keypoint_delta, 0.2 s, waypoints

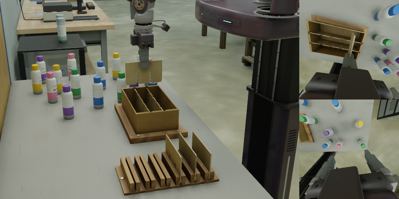R -52 323 1790, 0 100 0, -40 0 92, 94. L -21 423 1401, 0 100 -1, -27 1 96, 2. Base. Camera 625, 0 37 93, 100 0 0

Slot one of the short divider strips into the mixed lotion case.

R500499499 L498521505502499499499499507 B500500500
